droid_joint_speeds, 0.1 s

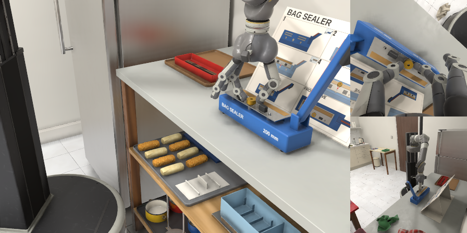R joints -2 79 -34 57 24 64 151, 745 -173 97, 0 0 -100, -93 37 0, 23, tips 0 -24 176, 30 95 176, 0 22 179, -30 96 176. Torso joints 945. Base. Camera 666 -1195 547, -11 88 -46, 99 12 -1

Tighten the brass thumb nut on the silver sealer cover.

[0.11, -0.07, 0.27, 0.00, -0.28, -0.11, -1.18, 0.80, 0.000, -0.020, 0.001, 0.000, 0.036, -0.015, 0.000, 0.023, 0.001, 0.000, 0.034, -0.016, 0.000, 0.000, 0.000, 0.00]
